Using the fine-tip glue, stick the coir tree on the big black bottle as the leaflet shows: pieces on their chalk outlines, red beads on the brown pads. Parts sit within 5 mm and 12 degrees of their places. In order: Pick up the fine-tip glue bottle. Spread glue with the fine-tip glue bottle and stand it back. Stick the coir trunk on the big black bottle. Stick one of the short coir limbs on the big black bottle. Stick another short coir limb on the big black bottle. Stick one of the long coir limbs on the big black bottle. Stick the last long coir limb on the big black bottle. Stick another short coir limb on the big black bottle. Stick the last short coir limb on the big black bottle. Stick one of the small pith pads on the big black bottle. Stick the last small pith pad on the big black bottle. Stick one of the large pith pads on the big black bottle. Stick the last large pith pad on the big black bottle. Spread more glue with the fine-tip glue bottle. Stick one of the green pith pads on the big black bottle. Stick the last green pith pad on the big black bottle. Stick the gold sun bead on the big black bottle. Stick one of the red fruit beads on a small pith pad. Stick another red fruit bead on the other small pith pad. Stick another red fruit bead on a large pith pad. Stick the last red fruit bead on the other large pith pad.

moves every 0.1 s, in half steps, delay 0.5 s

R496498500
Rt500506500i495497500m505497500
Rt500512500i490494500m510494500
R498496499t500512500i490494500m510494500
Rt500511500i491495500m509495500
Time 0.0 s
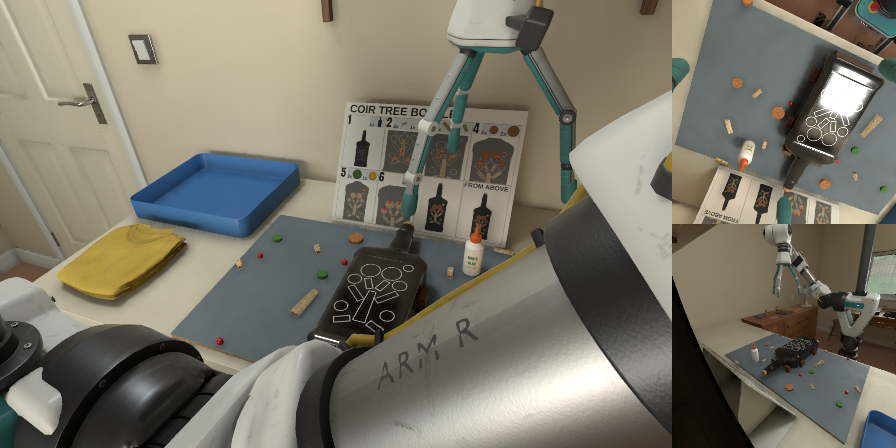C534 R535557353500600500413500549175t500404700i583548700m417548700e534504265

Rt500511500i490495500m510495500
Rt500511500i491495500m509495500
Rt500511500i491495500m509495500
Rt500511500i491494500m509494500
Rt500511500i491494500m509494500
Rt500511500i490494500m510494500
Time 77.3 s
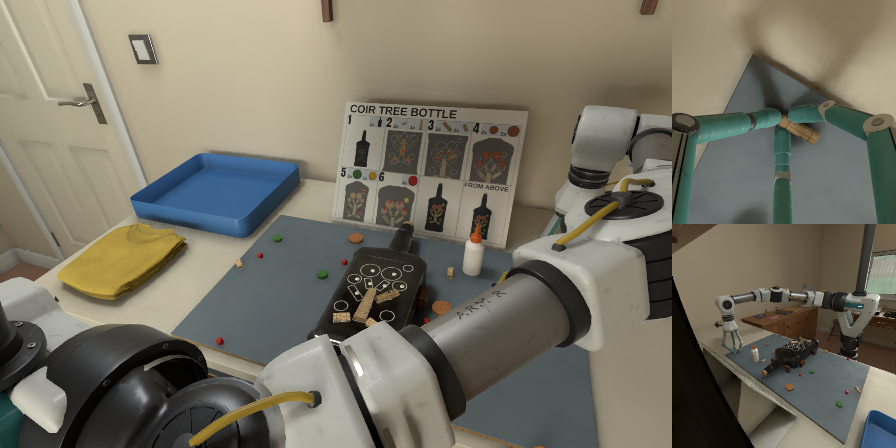C534 R600639402500600500462500408009t500491698i511505699m490504699e559561321

R362440474499472502500e507456440
R349446473499466502500m508499498e506464449
R345452472499460502500e504470457
R343456471499458502500i491499497
R343460471499456502500
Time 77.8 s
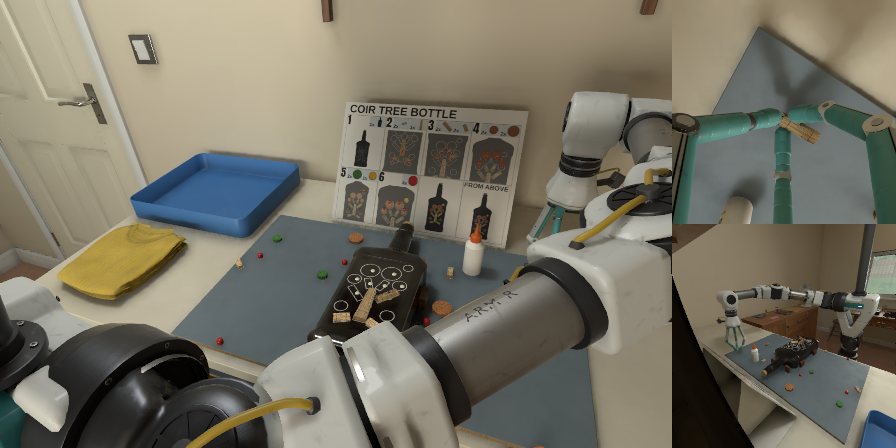C534 R590630400501600500468501405008t500491698i511505699m490505699e561554314

R341462470499456502500m507500498
R341464470499454502500t500500499i492499498
R340466472499456502500t500499500e491478506
R340470472499458502500t500501500i494496498m506497498e486474517
R340474472499462502500e482472529
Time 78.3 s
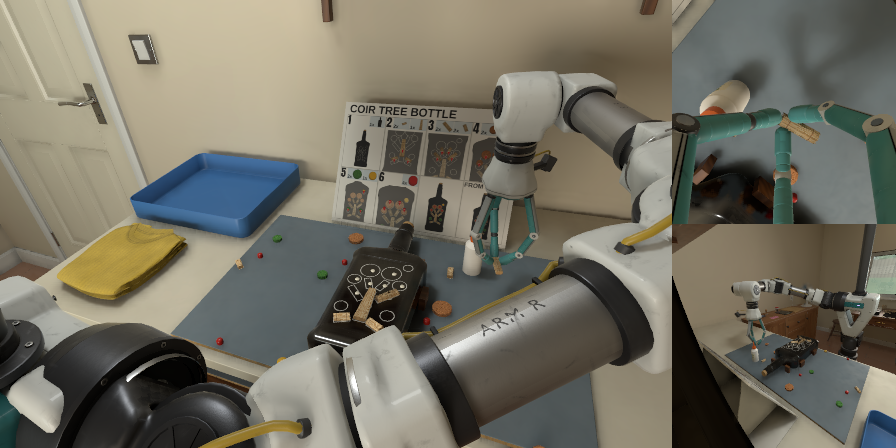C534 R561621395501600501493501400008t500491698i510506699m490505699e561547306

R340480472499466502500e480474535
R349488473499472502500i493498498e479478541
R364496475499480502500i493499498m507499498e479484544
R399508480499488502500e484492537
R433514486e492500523
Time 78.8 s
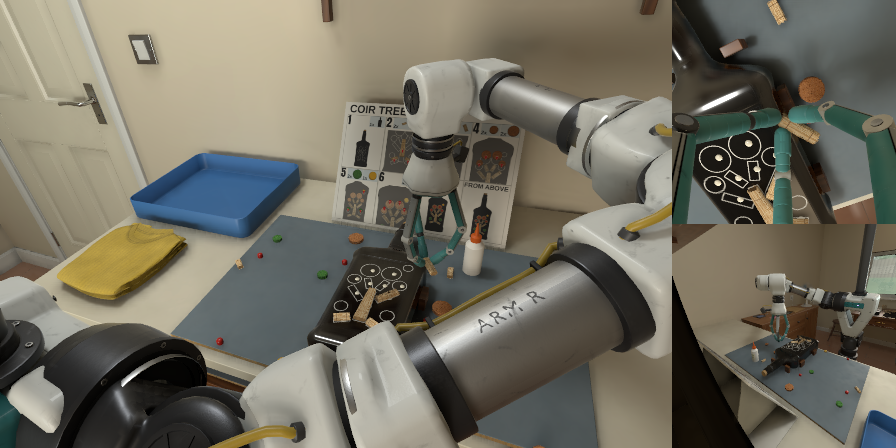C534 R527614389501600501525501403009t500491698i510505699m489504699e560542305

R468514491m507498498e499504509
R486508496i493499498
R494502498499500502500
hold
hold
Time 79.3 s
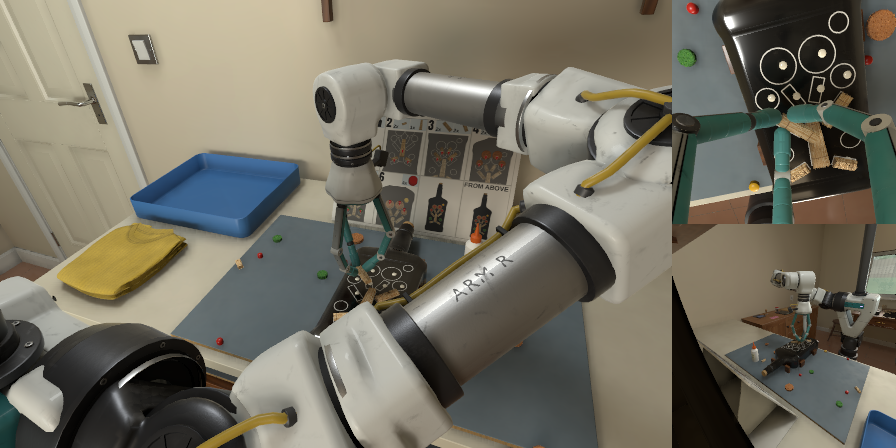C534 R498614383501600501541500409008t500491698i510504699m489504699e554536315

hold
R498508499
R498520499500502500500i493499498
R498528499t500502499
R498524499
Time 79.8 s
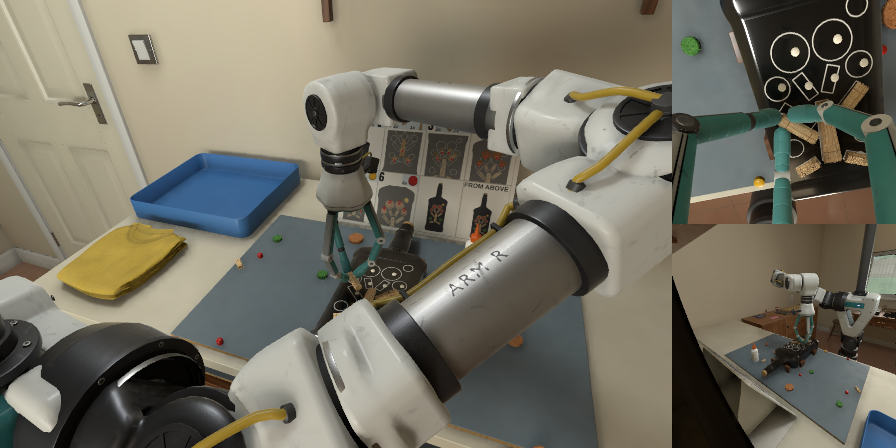C534 R497615383500600500541500409008t500491698i510505699m489504699e554536316

R498518499
R497514501t500501500
hold
Ri495499498m505499498
Rt500501500i498500500m502500500
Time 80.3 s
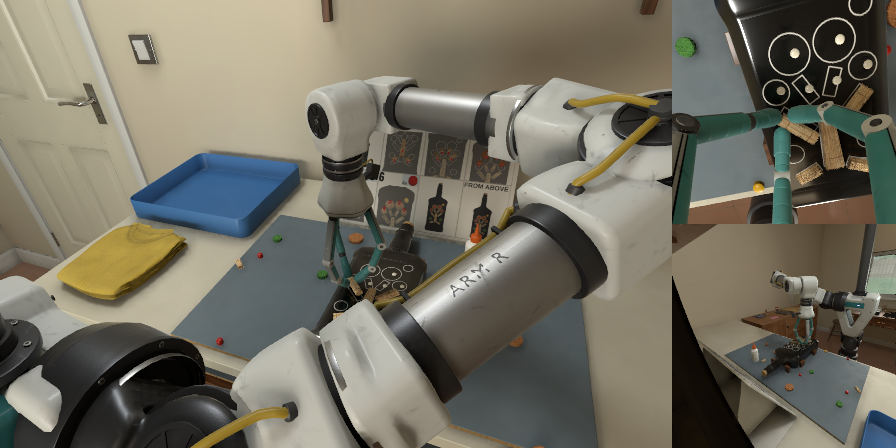C534 R497619383500600500541500409008t500491698i510505699m489504699e554538316

Rt500500499i501500500m499500500
R498496499t500499500i501501500m499501500
Rt500498500i502501500m498501500
Rt500497500i502501500m498502500
Ri502501500
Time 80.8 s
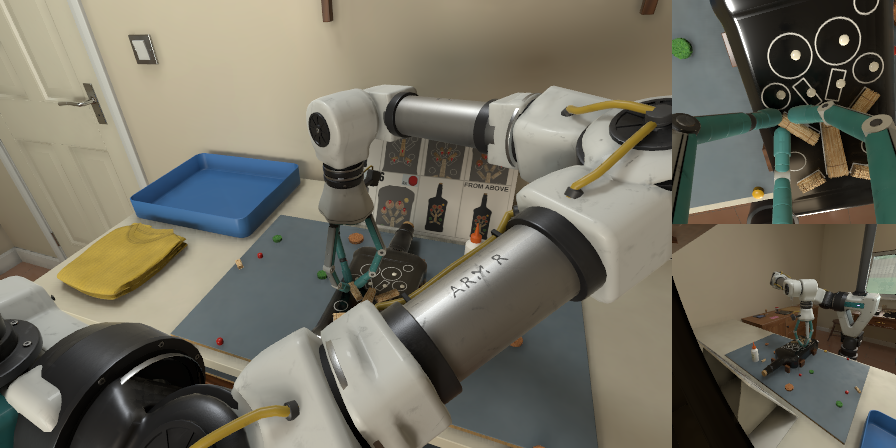C534 R497621383500600500540500409008t500491698i510505699m489504699e555539317

Rt500497501i502502500m499502500
Rt500497501
R498488499500498500500t500497501
R500468500500496500500m500501500
R520454510500484500500
R551452528501466498500
R587464546500442500500t500497500i502501500m498501500e514516483
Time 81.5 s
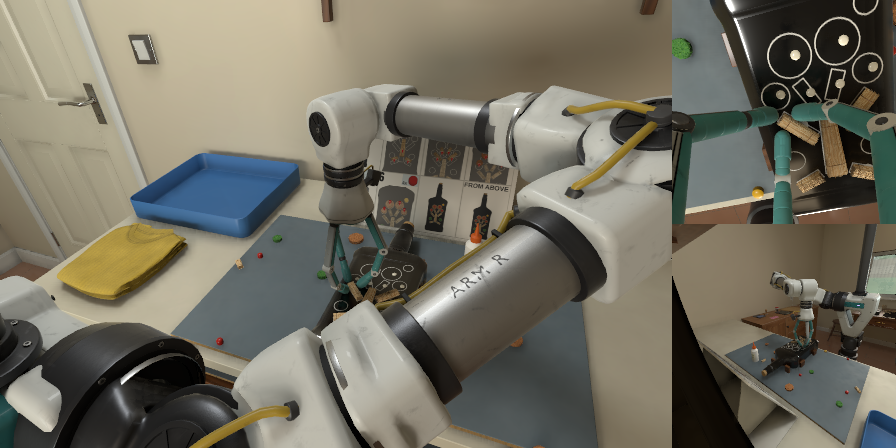C534 R497621383500600500540500409018t500486699i514508700m486507700e555539317

R613478560500418500500e514524490
R626492566500402500500
R627504565501394498500
R626518563501390498500
R626530563502390497500
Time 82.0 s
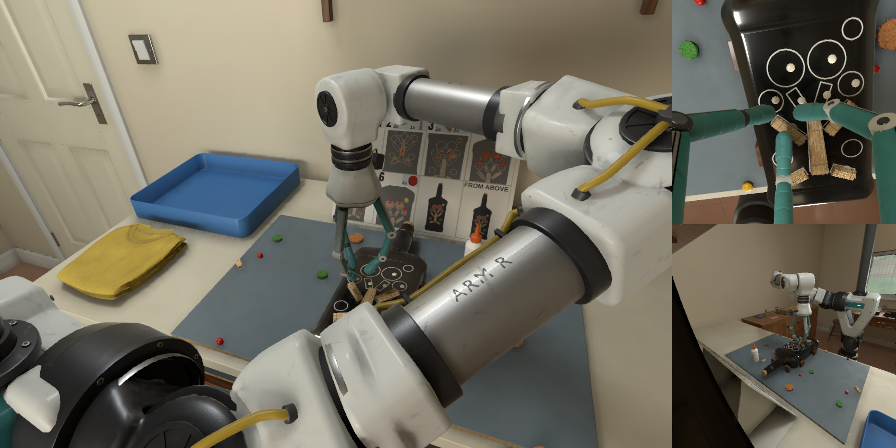C534 R502614386500600500552500414019t500484699i514508700m486508700e555538315

R619542562502398497500e503540525
R607552556502414497500e500538531
R580558542501436498500e499536528
R549556527501458498500
R525542513501478498500
